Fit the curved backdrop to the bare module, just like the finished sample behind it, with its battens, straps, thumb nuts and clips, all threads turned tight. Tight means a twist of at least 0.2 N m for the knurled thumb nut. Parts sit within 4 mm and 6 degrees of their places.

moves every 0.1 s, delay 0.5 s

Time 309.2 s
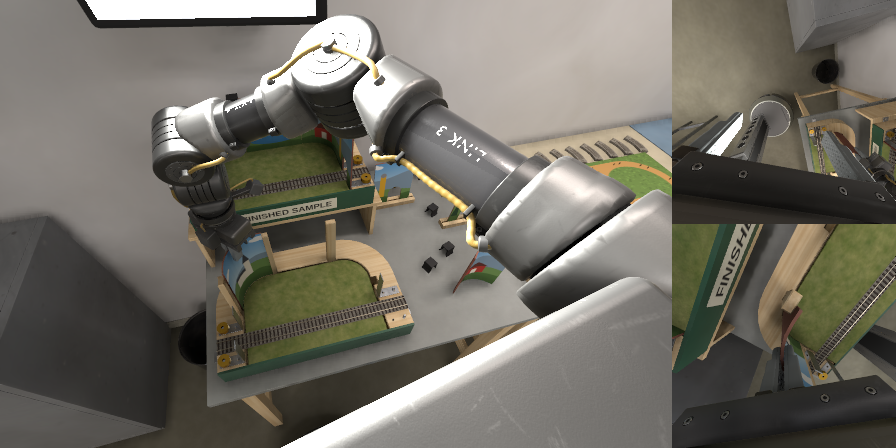C552 R446643339500600500587500451004e501547338 L380570254500600501519499598110e360500195 E477552

R501505500
R500503500
R500501500
hold
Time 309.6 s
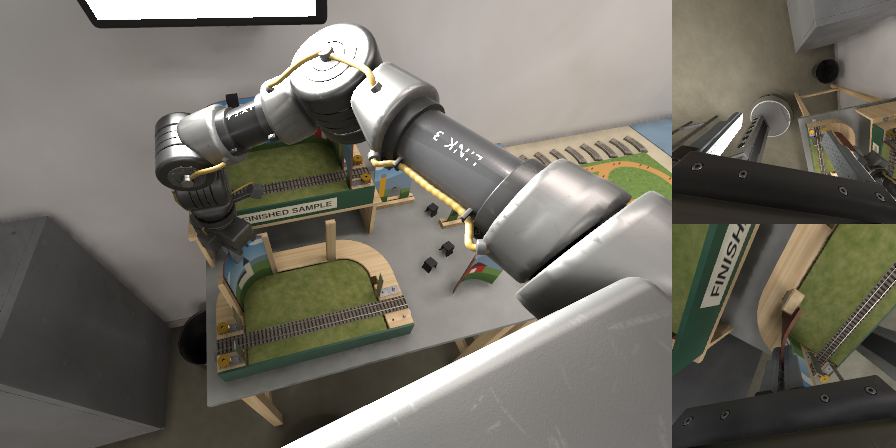C552 R446646339500600500587500450004e501549338 L380570254500600501519499598110e360500195 E477552

hold
R500500500500500500513
hold
hold
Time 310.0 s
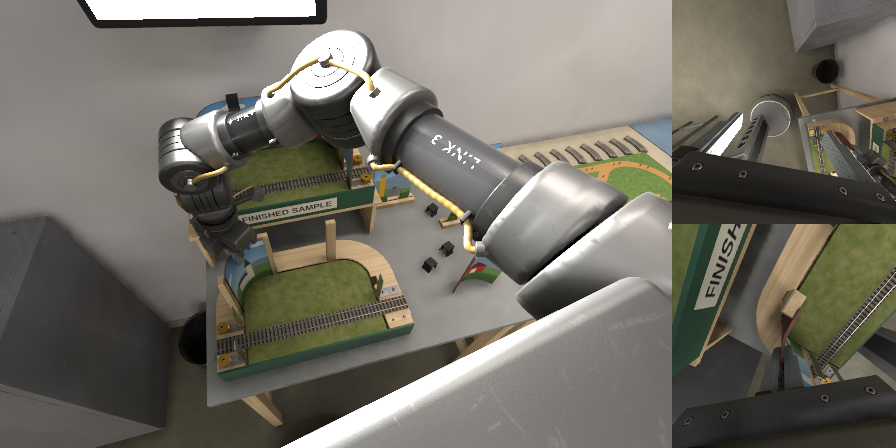C552 R446648340500600500587500451004e501550338 L380570254500600501519499598110e360500195 E477552

hold
hold
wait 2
R500492500
R500484500
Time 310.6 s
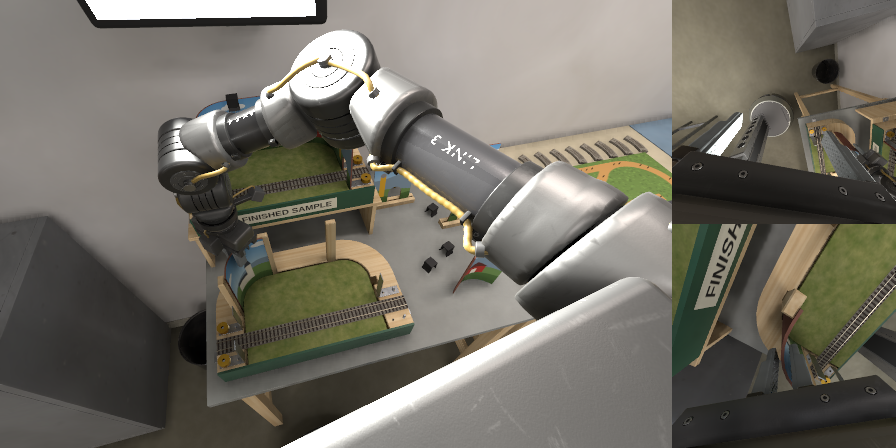C552 R446648340500600500587500451017e501550338 L380570254500600501519499598110e360500195 E477552

R501473500
R502468499
R508472495500501500500
R516481491500502500500
R529491489500504500500
R542499488500506500513
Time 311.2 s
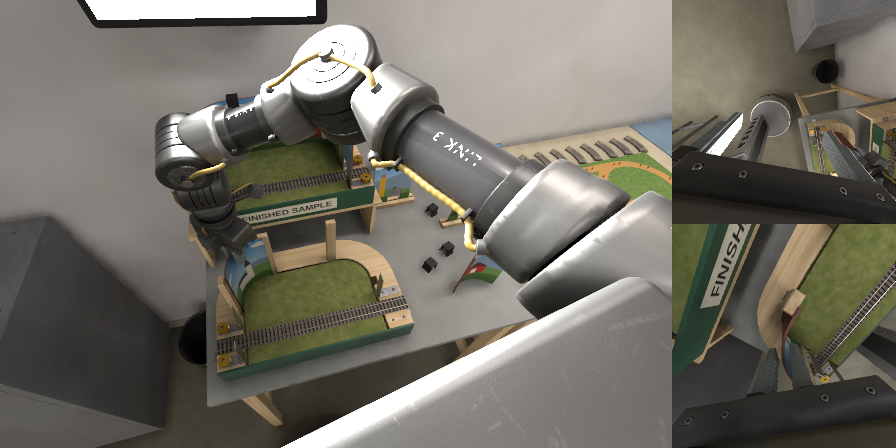C552 R446645339500600500587500451017e501548338 L380570254500600501519499598110e360500195 E477552

R555503492499508500500
R561504498499508500500
R564504505499508500500
R564504511500509499500e558500516
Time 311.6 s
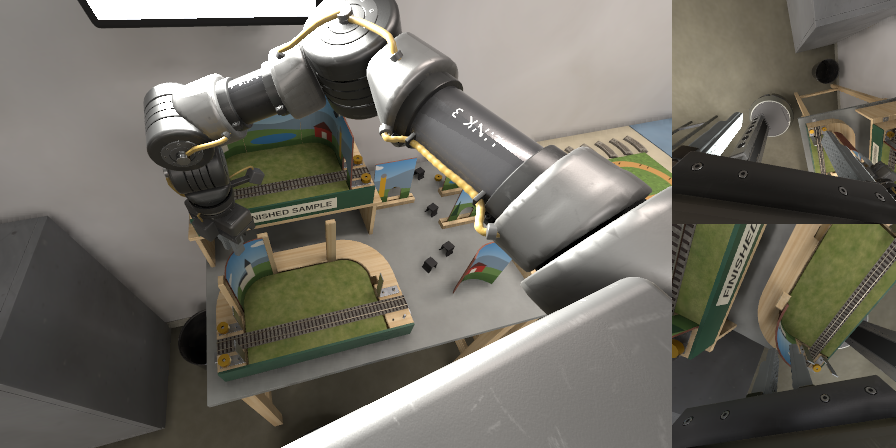C552 R449634338500600500586500449017e506540341 L381570254500600501519499598110e360500195 E477552

R562504516500509499500e560498512
R560504519500508499500e560500508
R560504522499508500500e564502504
R560504525499509500500e563501499
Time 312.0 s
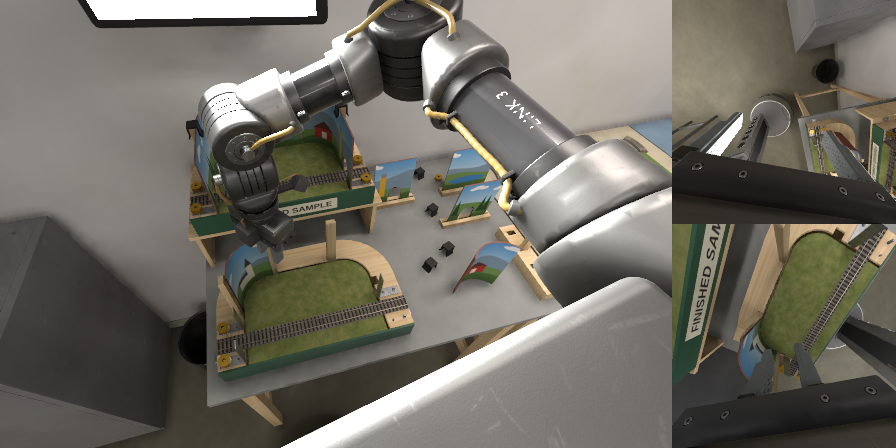C552 R470634335499600500581501441030e524541350 L380570254500600501519499598110e360500195 E477552

R559504528500509500500
R558504529500508499500
R556503531500508499500
R555503531500509499500
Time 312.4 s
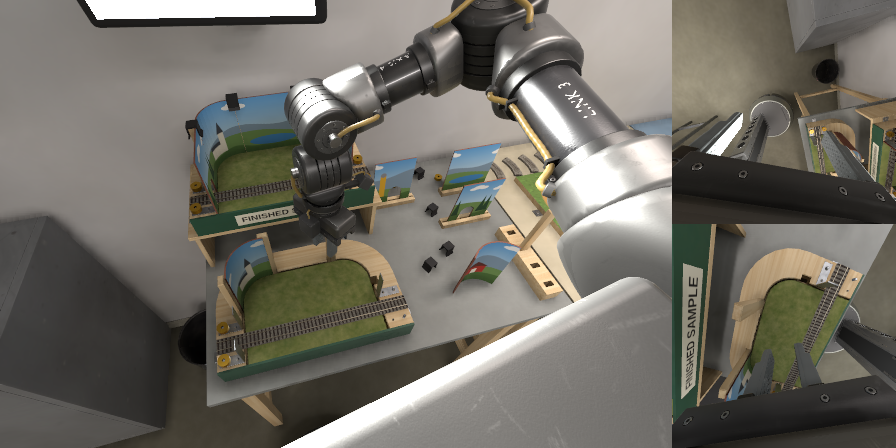C552 R496635342499600500573501431030e549541356 L380570254500600501519499598110e360500195 E477552

R555504533501509500500e544499485
R555504534501509500500e540500484
R555504535500509500500e533502485
R554504535500509500500
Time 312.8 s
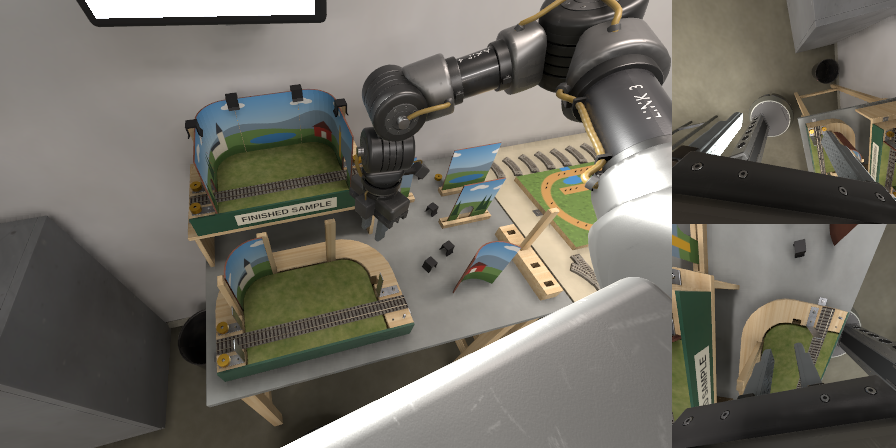C552 R520637353499600500563500423030e575541355 L380569254500600501519499598110e360500195 E477552

R552502536501508500500
R553504537500508499500
R552504537500509499500
R551504538501509499500
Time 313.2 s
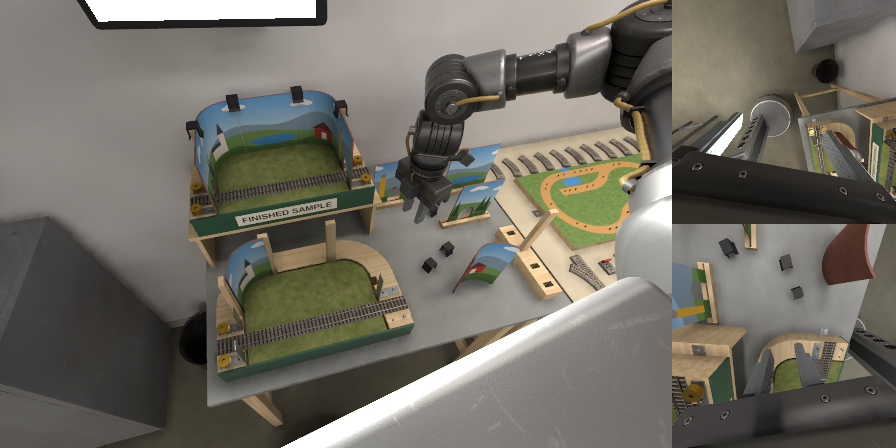C552 R543639368499600500553500415030e595543349 L381570254500600501519499598110e360500195 E477552

R547503535501508500500e496502502
R541503532500507500500
R533503527501505499500
R526504522501504499500e487514508
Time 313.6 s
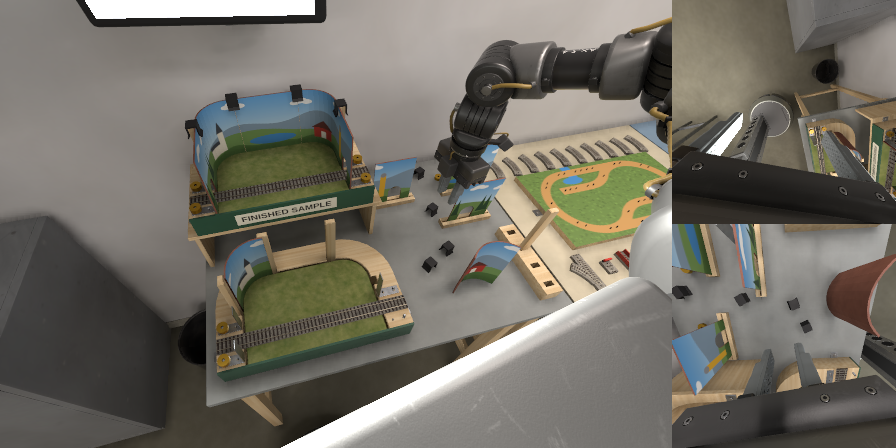C552 R566640383499600500542500409030e604544344 L380569254500600501519499598110e360500195 E477552

R517508514501503500500e490514505
R510510507500502500500e491510504
R504507503
hold
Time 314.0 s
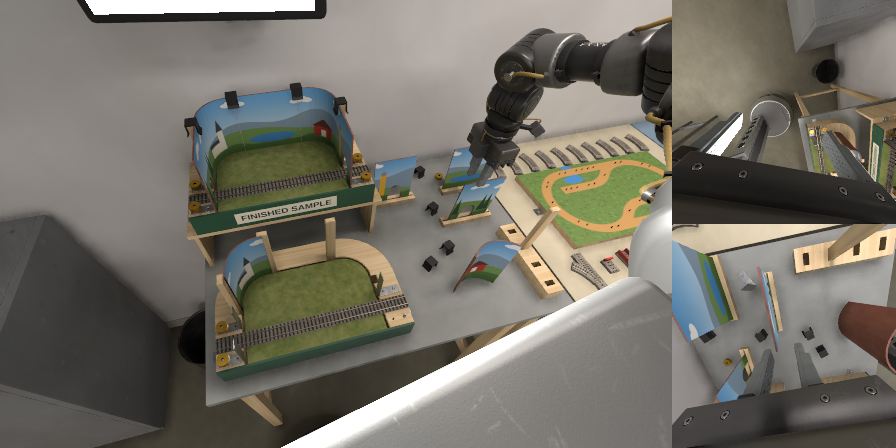C552 R585640398499600499531500405030e603545345 L380568254500600501519499598110e360499195 E477552

hold
hold
R500506496
R501512493
